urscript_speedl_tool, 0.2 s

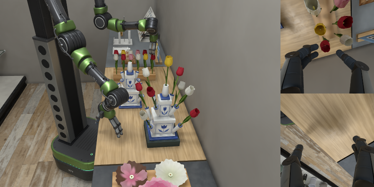R -146 783 814, -1 100 1, 85 1 -52, 126, tips 0 -75 146, 12 74 147, -12 74 147. L 110 640 1460, 4 99 11, 27 -11 96, 46, tips 0 32 145, 12 -31 146, -12 -31 147. Base. Camera 873, 1 57 82, 100 -2 0

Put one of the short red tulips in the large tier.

speedl(in_tool([0.000, 0.000, 0.000, 0.00, 0.00, 0.00]), a=5) # right
rq_move(0) # right
set_thumb([0.000, 0.000, 0.000]) # right
set_index([0.000, 0.000, 0.000]) # right
set_middle([0.000, 0.000, 0.000]) # right
speedl(in_tool([0.002, -0.014, 0.085, 0.00, 0.00, 0.00]), a=5) # left
rq_move(163) # left
set_thumb([0.000, 0.000, 0.000]) # left
set_index([0.000, 0.000, 0.000]) # left
set_middle([0.000, 0.000, 0.000]) # left
set_base([0.000, 0.000, 0.00])
